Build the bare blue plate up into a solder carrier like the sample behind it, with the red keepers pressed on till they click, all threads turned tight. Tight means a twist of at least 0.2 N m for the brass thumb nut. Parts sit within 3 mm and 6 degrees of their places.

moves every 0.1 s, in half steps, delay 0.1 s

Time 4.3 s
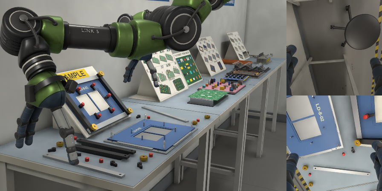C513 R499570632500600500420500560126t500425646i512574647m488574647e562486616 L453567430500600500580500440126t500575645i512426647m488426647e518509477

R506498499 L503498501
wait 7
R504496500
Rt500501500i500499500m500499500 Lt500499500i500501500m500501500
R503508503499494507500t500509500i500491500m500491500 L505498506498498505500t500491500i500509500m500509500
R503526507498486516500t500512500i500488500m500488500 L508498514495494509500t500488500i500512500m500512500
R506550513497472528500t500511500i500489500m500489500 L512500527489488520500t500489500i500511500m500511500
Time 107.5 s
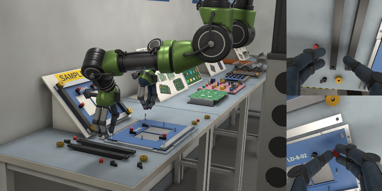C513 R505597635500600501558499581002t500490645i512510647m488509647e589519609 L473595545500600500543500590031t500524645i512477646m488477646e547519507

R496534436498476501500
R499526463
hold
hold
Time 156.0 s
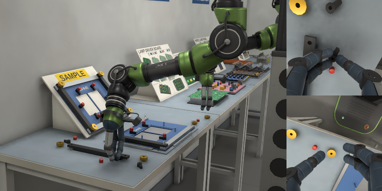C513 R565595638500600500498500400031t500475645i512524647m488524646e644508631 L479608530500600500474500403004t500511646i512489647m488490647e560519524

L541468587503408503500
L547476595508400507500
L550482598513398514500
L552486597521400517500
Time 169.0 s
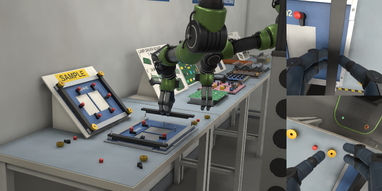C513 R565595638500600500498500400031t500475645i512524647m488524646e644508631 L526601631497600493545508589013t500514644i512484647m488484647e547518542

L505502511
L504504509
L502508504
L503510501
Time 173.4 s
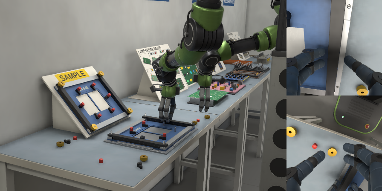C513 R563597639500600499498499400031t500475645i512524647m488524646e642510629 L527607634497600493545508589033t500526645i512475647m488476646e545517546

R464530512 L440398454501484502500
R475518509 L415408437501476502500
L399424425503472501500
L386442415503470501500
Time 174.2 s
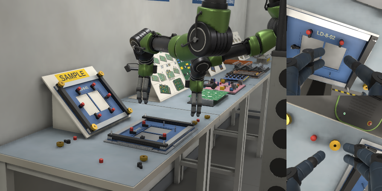C513 R556603641500600499498499400031t500475645i512524647m488524646e635513626 L500584615498600496523505597033t500526645i512475647m488476646e548519531

L371498408501472502500
L371504408503470501500
L371512408503470501500
L373518408503470501500
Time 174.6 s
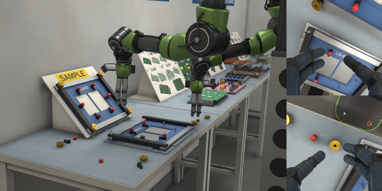C513 R556603641500600500498500400031t500475645i512524647m488524646e635513626 L479583601498600497507504600033t500526645i512475647m488476646e546519531

L372524410501470502500
L375532411501470502500
L376538413503468501500
L379546411503468501500
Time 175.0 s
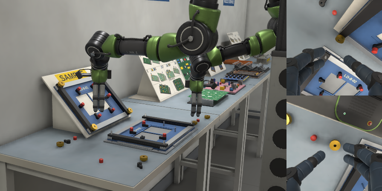C513 R556603641500600500498500400031t500475645i512524647m488524646e635513626 L459586586499600498491502600033t500526645i512475647m488476646e538518533

L383552414503466501500
L396556424503466501500
L412556434500470500500
L433550449500474500500
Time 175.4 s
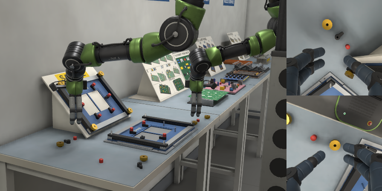C513 R556603641500600500498500400031t500475645i512524647m488524646e635513626 L439595573500600500472500596033t500526645i512475647m488476646e524515534

L453538464500482500500
L473522479501488502500
L489510490
hold
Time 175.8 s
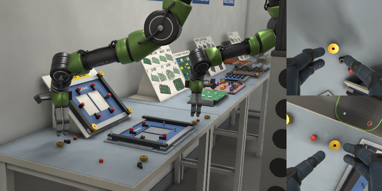C513 R556603641500600500498500400031t500475645i512524647m488524646e635513626 L430602566500600500461500592033t500526645i512475647m488476646e514511534

L502500499
hold
hold
R501508497
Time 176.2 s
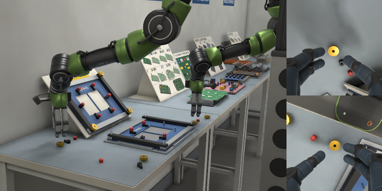C513 R556603641500600500498500400031t500475645i512524647m488524646e635513626 L429602566500600500460500592033t500526645i512475647m488476646e514511534

R501520497
R502532499
R502538499
R502538499
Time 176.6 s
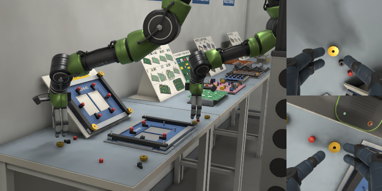C513 R556606641500600500498500400031t500475645i512524647m488524646e634513626 L429602566500600500460500592033t500526645i512475647m488476646e514511534

R502534499
R502526499
R502520499
hold
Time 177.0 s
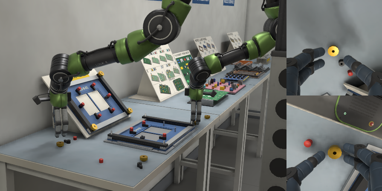C513 R556611641500600500498500400031t500475645i512524647m488524646e631514626 L429602566500600500460500592033t500526645i512475647m488476646e514511534

hold
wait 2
Rt500504500i500496500m500496500
Rt500505500i500495500
Rt500505500i500495500m500496500
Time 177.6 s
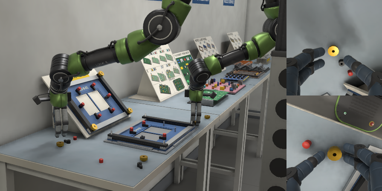C513 R556613641500600500498500400030t500476646i512523647m488523646e631514626 L429602566500600500460500592033t500526645i512475647m488476646e514511534

Rt500505500i500495500m500496500
Rt500505500i500495500m500496500
Rt500505500i500495500m500496500
Rt500499500i500499500m500496500
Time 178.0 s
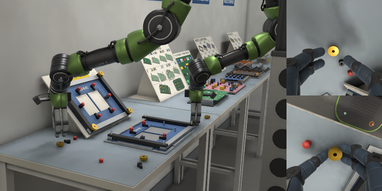C513 R556613641500600500498500400019t500482646i512518647m488518646e631514626 L429602566500600500460500592033t500526645i512475647m488476646e514511534

Rt500499499i500500499m500495500
Rt500504499i500497499m500499500
Rt500508498i500495499m500499499
R502498499i500495499
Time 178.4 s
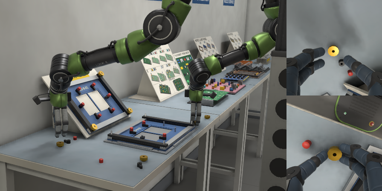C513 R556612641500600500498500400018t500481646i512517647m488515647e631514626 L429602566500600500460500592033t500526645i512475647m488476646e514511534

R502488499m500497499
R501474497
R496446486500494500500i500494498
R491426471500486500500
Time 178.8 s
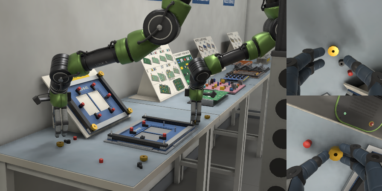C513 R556611641500600500498500400016t500483646i512517647m488517647e631514626 L429602566500600500460500592033t500526645i512475647m488476646e514511534

R483424448500476500500
R477436429500470500500m500496498
R471462421500464500500t500506498i500493498m500495498
R471484421500464500500t500507498
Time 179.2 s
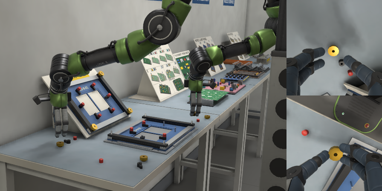C513 R553600634500600500508500400016t500483646i512517647m488516647e634513631 L429602566500600500460500592033t500526645i512475647m488476646e514511534

R476504432500466500500
R482514445498470501500t500506498i500494498m500496499
R491514465i500493498
R496508482498490501500t500505498i500495498m500497499
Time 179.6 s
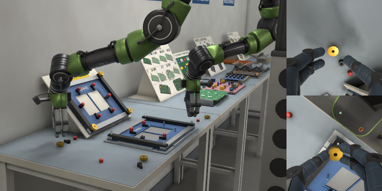C513 R549599623500600501527501404016t500483646i512517647m488516646e629514637 L429602566500600500460500592033t500526645i512475647m488476646e514511534

hold
hold
hold
hold
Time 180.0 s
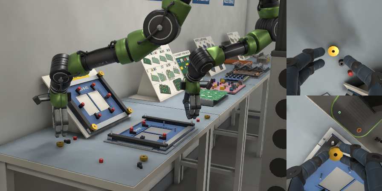C513 R548600620500600500532500405016t500483645i512517647m488516646e628515637 L429602566500600500460500592033t500526645i512475647m488476646e514511534

hold
R503500501 L502504499
R506500504 L503508501
R507500506 L504512500
R509502505 L503512501
R507502506 L504512500
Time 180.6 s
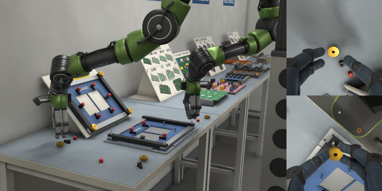C513 R549600621500600500531500405016t500483645i512517647m488516646e628514637 L430604566500600500460500592033t500526645i512475647m488476646e513511534

R507502506 L503512501
R506504504 L503512501
R505504502 L503514501
R505506502 L504514500
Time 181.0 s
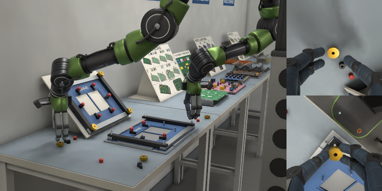C513 R550601622500600500531500405016t500483645i512517647m488516646e629514638 L430606566500600500460500592033t500526645i512475647m488476646e512510534

R505506502 L504514498
R504506500 L502514499
R503506501 L502512499
R502506499 L502512499
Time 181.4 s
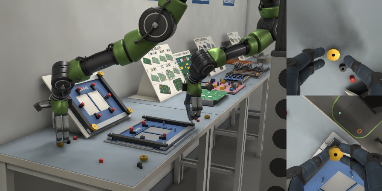C513 R550602622500600500531500405016t500483645i512517647m488516646e629514638 L430609566500600500460500592033t500526645i512475647m488476646e511509535

R500508500 L502512499
R502508499 L500514500
R502508499 L503514501
R502508499 L503512501
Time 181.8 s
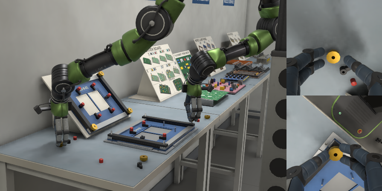C513 R550603622500600500531500405016t500483645i512517647m488516646e629514637 L430611566500600500460500592033t500526645i512475647m488476646e508508535

R502510499
R502510499 L502502499
hold
hold
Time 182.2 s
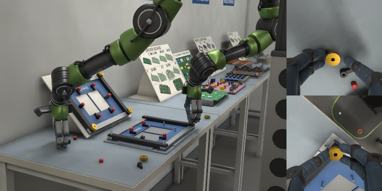C513 R550605622500600500531500405016t500483645i512517647m488516646e628514637 L430613566500600500460500592033t500526645i512475647m488476646e507507535

Ri500494499m500496499
Rt500506498i500493498m500495498
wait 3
Rm500496499
hold
hold
Rt500504499i500496499m500498499 Lt500495500i500505500m500504500
Rt500501500i500499500m500499500
Rt500499500i500501500m500501500 Lt500495500i500505500m500504500
